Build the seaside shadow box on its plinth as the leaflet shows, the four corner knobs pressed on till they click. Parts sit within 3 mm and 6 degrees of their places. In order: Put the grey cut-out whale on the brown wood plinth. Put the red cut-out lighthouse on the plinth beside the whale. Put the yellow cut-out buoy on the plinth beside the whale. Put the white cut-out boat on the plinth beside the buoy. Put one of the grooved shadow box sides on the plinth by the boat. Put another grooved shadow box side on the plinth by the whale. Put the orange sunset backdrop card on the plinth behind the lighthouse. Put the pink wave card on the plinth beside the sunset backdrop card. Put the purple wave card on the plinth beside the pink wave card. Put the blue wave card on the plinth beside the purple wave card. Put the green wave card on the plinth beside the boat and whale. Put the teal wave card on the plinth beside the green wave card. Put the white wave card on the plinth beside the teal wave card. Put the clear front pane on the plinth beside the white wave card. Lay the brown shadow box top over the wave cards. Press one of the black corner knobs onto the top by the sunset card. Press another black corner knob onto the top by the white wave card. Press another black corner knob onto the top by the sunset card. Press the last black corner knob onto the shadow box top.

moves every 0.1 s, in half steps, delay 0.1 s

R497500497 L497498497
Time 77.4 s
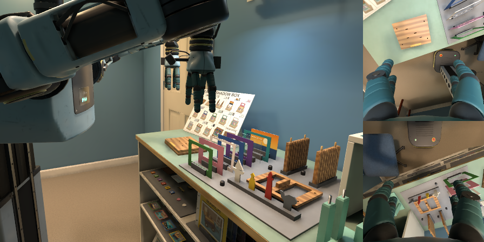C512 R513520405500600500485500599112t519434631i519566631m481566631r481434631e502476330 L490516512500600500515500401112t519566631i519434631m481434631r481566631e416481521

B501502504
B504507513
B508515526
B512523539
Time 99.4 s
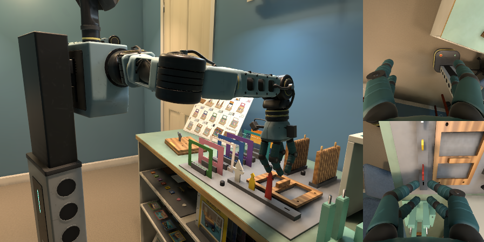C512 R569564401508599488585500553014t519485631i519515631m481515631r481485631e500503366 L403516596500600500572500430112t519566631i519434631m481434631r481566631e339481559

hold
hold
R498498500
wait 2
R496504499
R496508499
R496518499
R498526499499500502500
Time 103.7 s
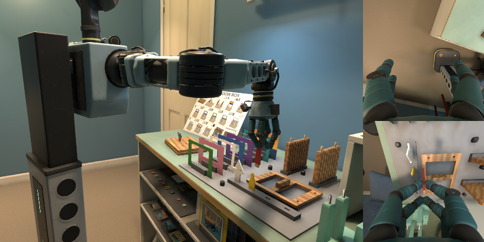C512 R565552426507599487586501550000t519493631i519509632m481505630r481494630e512500374 L403516596500600500572500430112t519566631i519434631m481434631r481566631e339481558

R468452628502504500500
R464458628502506500500
R460466629e555470589
R456474630502504501500e553468596
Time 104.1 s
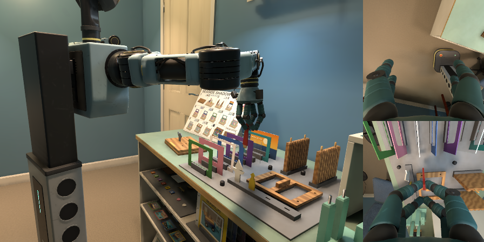C512 R560543451507599487588500548000t519493631i519509632m481505630r481494630e526496390 L403516596500600500572500430112t519566631i519434631m481434631r481566631e339481558

R452482629502504500500e545466600
R447488628502504500500
R445496627502504500500
R443502626502504501500
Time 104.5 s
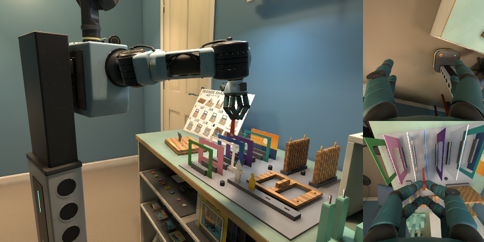C512 R551540473507599487589500545000t519493631i519509632m481505630r481494630e533491408 L403516596500600500572500430112t519566631i519434631m481434631r481566631e339481558

R438514623502504501500
R437524619502506500500e508490615
R434536615
R433546611502504500500
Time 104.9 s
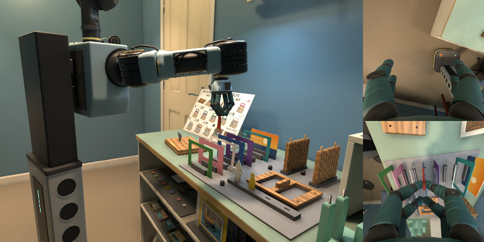C512 R541543495506599486590501543000t519493631i519509632m481505630r481494630e535489428 L403516596500600500572500430112t519566631i519434631m481434631r481566631e339481558

R430554608502504501500
R429558604504504501500
R427558603504504499500
R426558601504504499500e463524608
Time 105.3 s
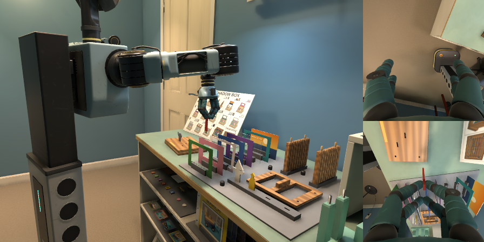C512 R531550511505599486591501541000t519493631i519509632m481505630r481494630e533491443 L403516597500600500572500430112t519566631i519434631m481434631r481566631e339481558

R425556595e456522604
R430552585504504499500
R443542568
R457532550
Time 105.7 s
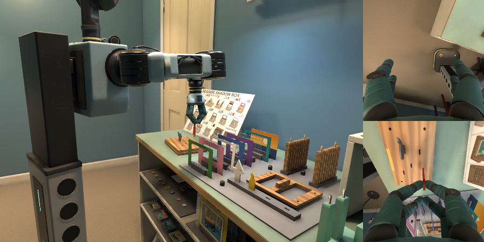C512 R516561530505599486592501538000t519493631i519509632m481505630r481494630e524497464 L403517597500600500572500430112t519566631i519434631m481434631r481566631e339481558

R474520529
R487512514
hold
hold
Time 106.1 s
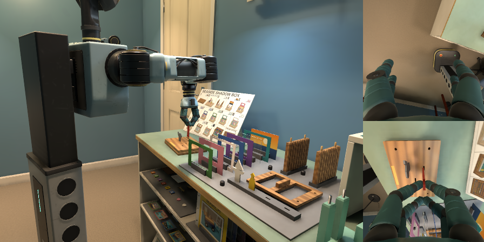C512 R512564536505599487593500538000t519493631i519509632m481505630r481494630e522498468 L403516597500600500572500430112t519566631i519434631m481434631r481566631e339481558

hold
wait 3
R503500495
hold
hold
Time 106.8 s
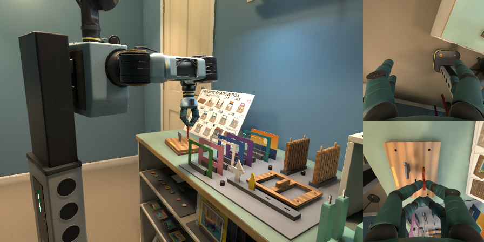C512 R512565536506599487593500538000t519493631i519509632m481505630r481494630e522498468 L403516597501600500572500430112t519566631i519434631m481434631r481566631e339481558

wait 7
R499500496
R499502496
R499506496501502498500
R500510498501502496500
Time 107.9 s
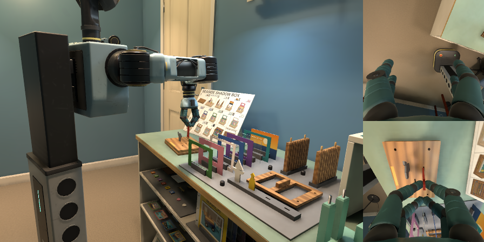C512 R512565535506599487593499538000t519493631i519509632m481505630r481494630e522499468 L403516597501600500572500430112t519566631i519434631m481434631r481566631e339481558

R500512498
R500510498501500498500
R499510496
R499508496
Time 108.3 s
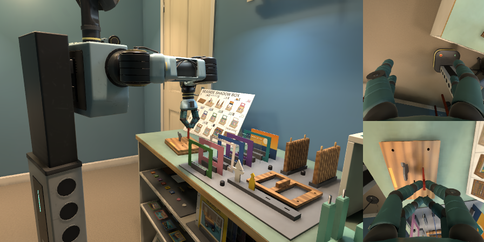C512 R512567536507599488593498537000t519493631i519509632m481505630r481494630e521499468 L403516597501600500572500430112t519566631i519434631m481434631r481566631e339481558

R499508496
hold
R501502498
R501500498
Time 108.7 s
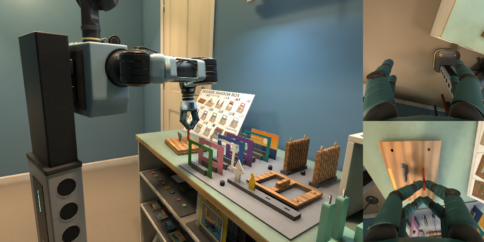C512 R512568536508599488593497537000t519493631i519509632m481505630r481494630e522500468 L403516597501600500572500430112t519566631i519434631m481434631r481566631e339481558

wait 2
R499502496
R499504496
R499506496
R500506498
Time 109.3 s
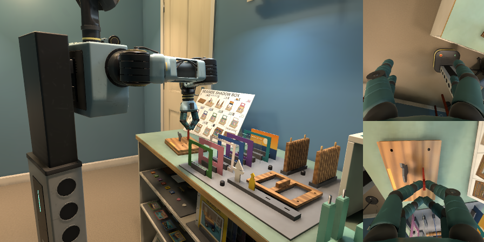C512 R512569535508599488593497537000t519493631i519509632m481505630r481494630e522500468 L403516597501600500572500430112t519566631i519434631m481434631r481566631e339481558

hold
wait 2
Rt500505498i500491496m500494497r500506498
Rt500502499i500497499m500498499r500502499
R501500496t500499500i500501500m500501500r500499500
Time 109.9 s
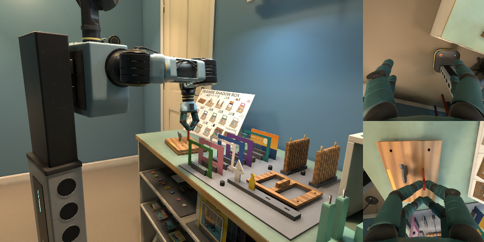C512 R512570536508599488593497537000t519493631i519509632m481506630r481493630e521501468 L403516597501600500572500430112t519566631i519434631m481434631r481566631e339481558

Rt500497500i500503500m500503500r500497500
Rt500495500i500505500m500505500r500495500
Rt500492500i500506499m500506500r500495500
Rt500495500i500504500m500506501r500495501
hold
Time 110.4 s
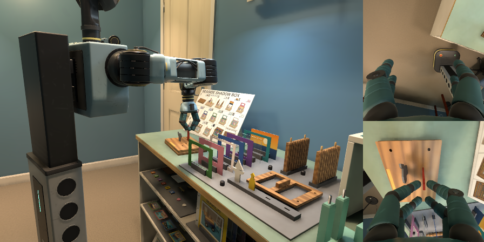C512 R512570535508599488593497537012t519486631i519514632m481511631r481488630e522501468 L403516597501600500572500430112t519566631i519434631m481434631r481566631e339481558

Ri500500499
hold
Ri500499500m500501500r500499500
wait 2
R500494498
R499488496
R500472494
